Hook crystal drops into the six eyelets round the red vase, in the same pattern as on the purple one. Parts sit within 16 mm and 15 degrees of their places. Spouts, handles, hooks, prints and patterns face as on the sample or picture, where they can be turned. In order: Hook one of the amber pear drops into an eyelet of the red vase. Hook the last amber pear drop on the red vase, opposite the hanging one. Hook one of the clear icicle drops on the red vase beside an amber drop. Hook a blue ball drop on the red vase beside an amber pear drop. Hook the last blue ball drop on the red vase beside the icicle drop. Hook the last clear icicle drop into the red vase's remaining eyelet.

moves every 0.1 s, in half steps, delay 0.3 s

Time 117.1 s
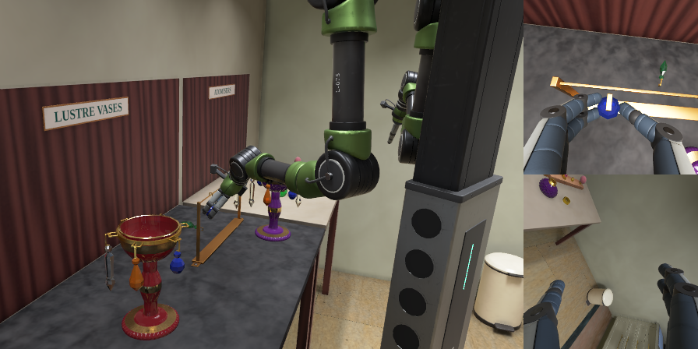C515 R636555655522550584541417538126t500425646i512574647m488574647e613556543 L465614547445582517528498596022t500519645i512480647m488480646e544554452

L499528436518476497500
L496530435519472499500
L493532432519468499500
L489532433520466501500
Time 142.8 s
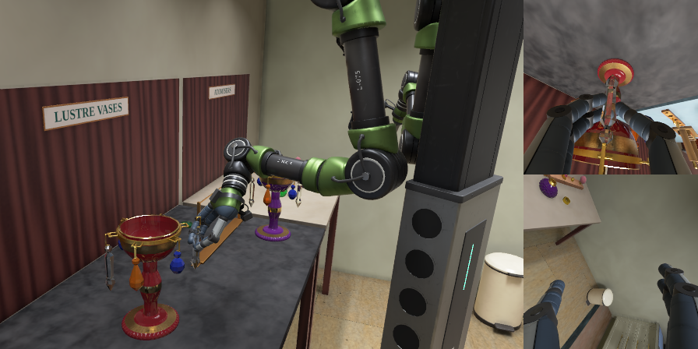C515 R636555655522550584541417538126t500425646i512574647m488574647e613556543 L464607473446582481542507409009t500513645i512486646m488488646e556551450

Lt500496499
hold
hold
hold
L500500500t500496499i500505498m500502499
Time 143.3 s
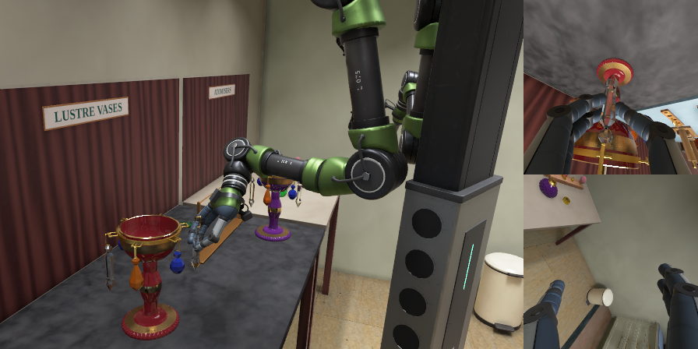C515 R636555655522550584541417538126t500425646i512574647m488574647e613556543 L464607473446582481542506409009t500513645i512486647m488488646e556551450

hold
Lt500497499
Li500504499
Lm500501500
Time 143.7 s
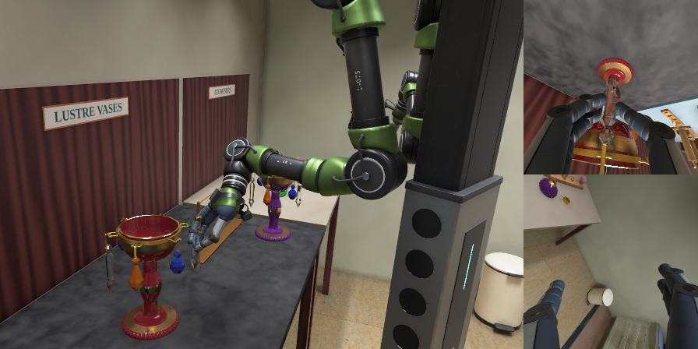C515 R636555655522550584541417538126t500425646i512574647m488574647e613556543 L464607474446582481542506409009t500513646i512486647m488488646e556551450

L499500496501500497500
L493500492501502491500
L487500488501504487500i500504498
L482500488501504485500t500498499
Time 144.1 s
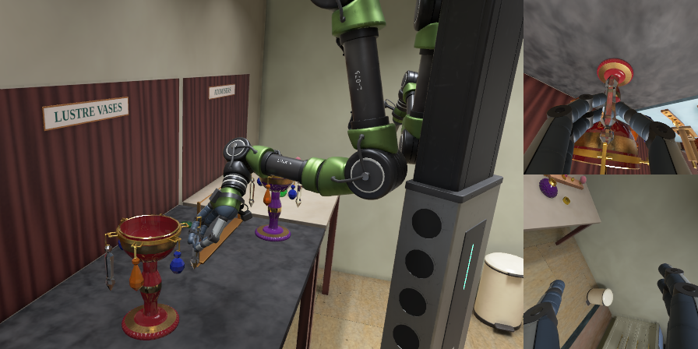C515 R636555655522550584541417538126t500425646i512574647m488574647e613556543 L464607474446582481542506409010t500513646i512486647m488488646e556551450

L480500488502504489500i500503498
L480500488i500503499
L485504489t500496499i500504499m500502499
L491508493499500498500t500495498i500506498m500503498
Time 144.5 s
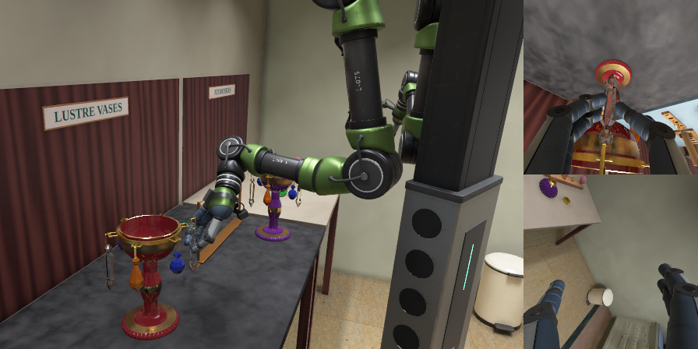C515 R636555655522550584541417538126t500425646i512574647m488574647e613556543 L461607472452586482540504409010t500514646i512486646m488487646e555552454

L496512495t500494498m500504498
L499514498t500495498m500503499
L501512497
Lt500495498m500503499
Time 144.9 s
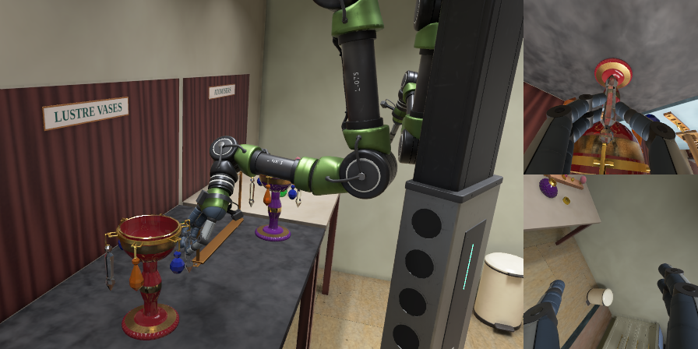C515 R636555655522550584541417538126t500425646i512574647m488574647e613556543 L459608471454587483540503408009t500513645i512486646m488488646e553553455

Li500507498
hold
Lm500504499
hold
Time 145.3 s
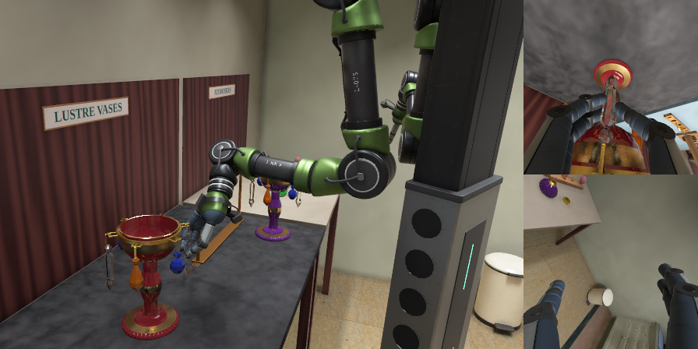C515 R636555655522550584541417538126t500425646i512574647m488574647e613556543 L459610471454587483540503408009t500513645i512486646m488488646e553553455

L500498500501500502500
L498498501503502503500
L499500503506502504500t500498499i500503499m500501499
L500502500t500499500i500499500m500499500
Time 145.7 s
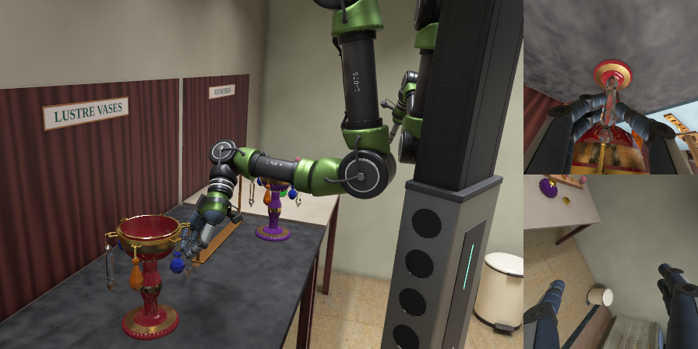C515 R636555655522550584541417538126t500425646i512574647m488574647e613556543 L459610471454587483540503408008t500513645i512486647m488488646e553553455

Lt500501500i500498500m500498500
Lt500503500i500497500m500497500
L502498499t500501500i500499500m500499500
L504496499t500502500i500498500m500498500
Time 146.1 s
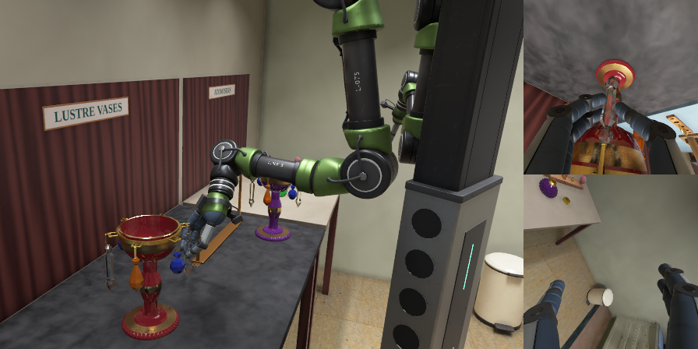C515 R636555655522550584541417538126t500425646i512574647m488574647e613556543 L459610471452587485539506408011t500514645i512485647m488487646e554552455

L506488500t500511500i500491500m500490500
L511478502t500512500i500490500m500489501
L520472507502500499500
L528470513505502502500m500495500
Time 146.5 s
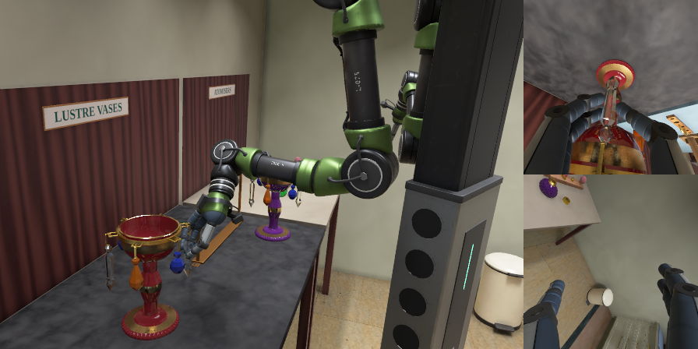C515 R636555655522550584541417538126t500425646i512574647m488574647e613556543 L459610471452587485539506408014t500516645i512483647m488485646e555552455

L536472520510502503500m500497500
L542472525513504506500
L545476528515504505500
L545478528517506506500
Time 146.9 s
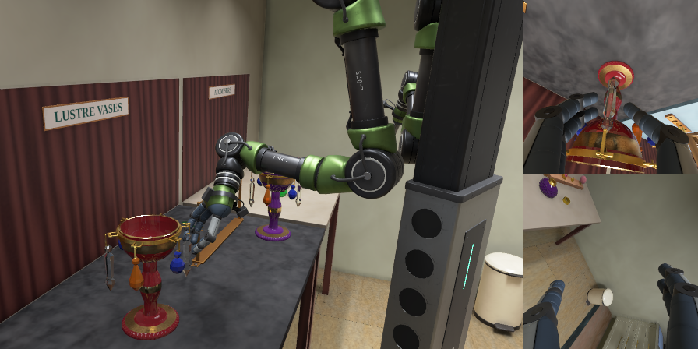C515 R636555655522550584541417538126t500425646i512574647m488574647e613556543 L463604473451586488538509408036t500527645i512474647m488475647e557551452

L541482527517504504500
L535486523514504503500
L525490516511502502500
L514494508507502502500
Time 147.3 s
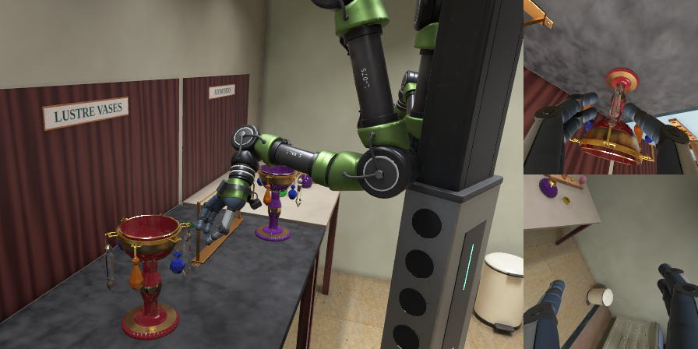C515 R636555655522550584541417538126t500425646i512574647m488574647e613556543 L471601479448585497536518408036t500527645i512474647m488474647e562548444

hold
hold
L500500500
hold
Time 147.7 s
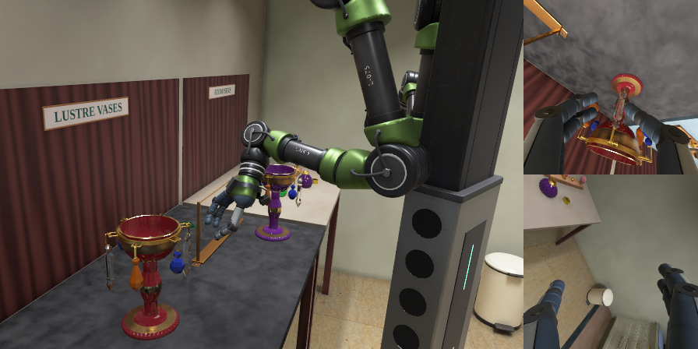C515 R636555655522550584541417538126t500425646i512574647m488574647e613556543 L474599481447585501534523409036t500527645i512474647m488474647e564547441

hold
L499502496497500503500t500498500i500503500m500502500
L496504495493502509500t500495500i500506500m500505500
L493508492486502514500
L491510488483502517500t500499500i500501500m500501500
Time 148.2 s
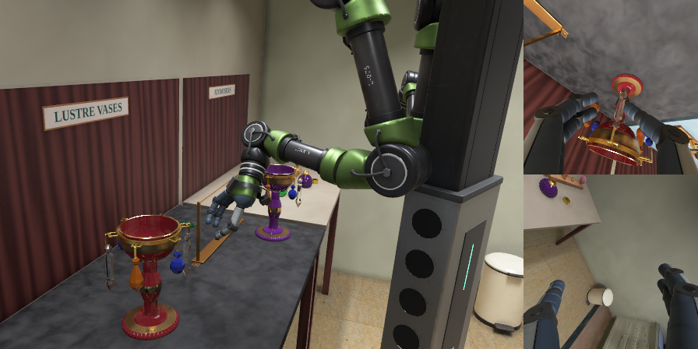C515 R636555655522550584541417538126t500425646i512574647m488574647e613556543 L474599481447585502534523409036t500527645i512474647m488474647e564547441

L490512487480502521500t500496499i500504499m500503499
L490512487479504523500t500499500i500501500m500501500
L490514485478504526500t500496499i500504499m500503499
L490514485479504528500t500494498i500505499m500505499
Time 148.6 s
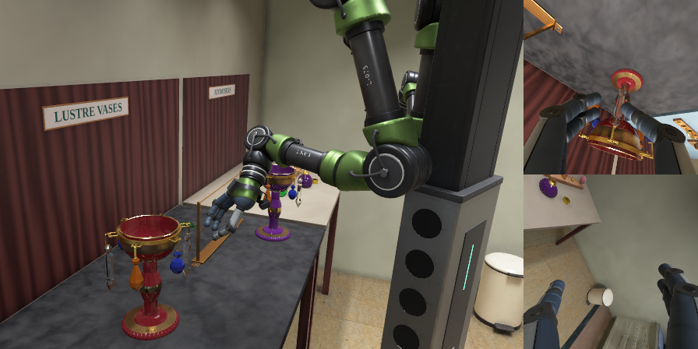C515 R636555655522550584541417538126t500425646i512574647m488574647e613556543 L473601480440580496532519407028t500523645i512478647m488478647e561547438

L489514483479504528500t500500501i500499500m500501500
L492512484479506528500t500502501i500498501
L492512484480506525500i500497501m500498501
L494510485482506524500
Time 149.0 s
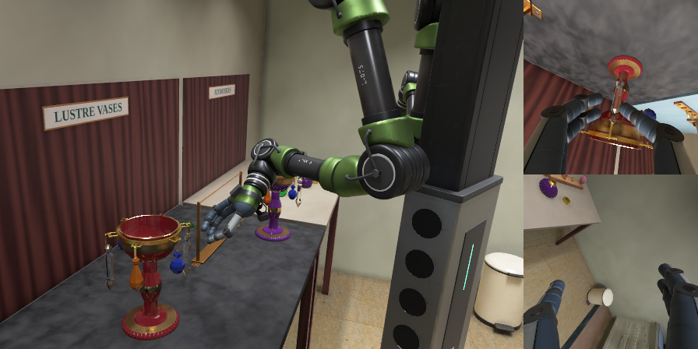C515 R636555655522550584541417538126t500425646i512574647m488574647e613556543 L471603477429569487527511404019t500518644i512482646m488481646e558546434

L496510489485504521500
L496506491488504518500
L498504494
hold
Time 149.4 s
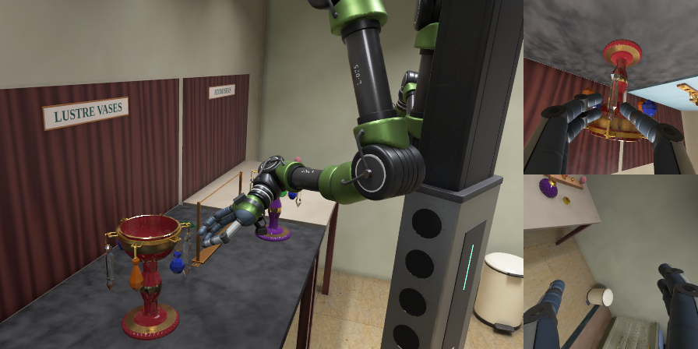C515 R636555655522550584541417538126t500425646i512574647m488574647e613556543 L469604474419556482523503403024t500521645i512480647m488480646e555547432

hold
hold
L490506495
L478514493499498498500
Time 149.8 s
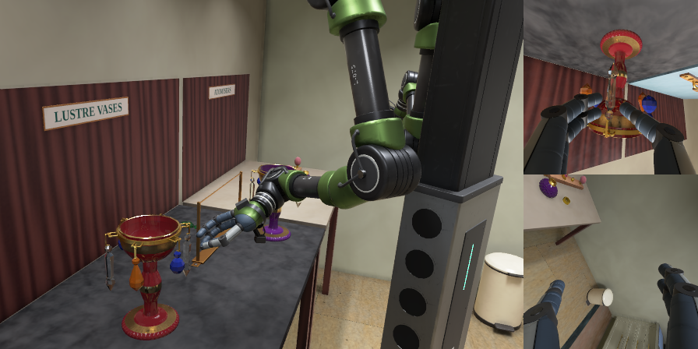C515 R636555655522550584541417538126t500425646i512574647m488574647e613556543 L469605474415550481522500402024t500521645i512480647m488480646e554547432

L466520490
L461522489
L467520492
L474516493
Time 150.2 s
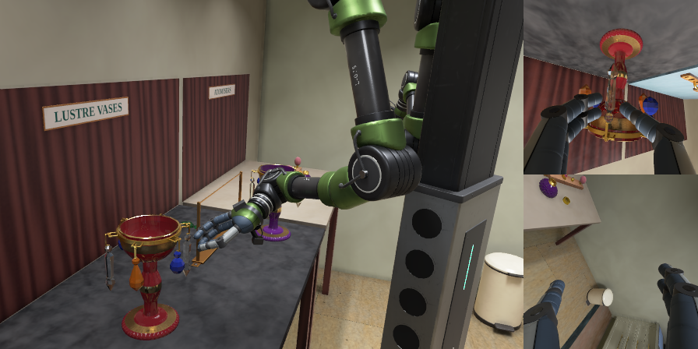C515 R636555655522550584541417538126t500425646i512574647m488574647e613556543 L466607473416550481522500403024t500521645i512480647m488480646e555548435

L483510494
L490506495t500496500i500505500m500504500
L495504498t500495500m500505500
L497502499t500495500i500506500
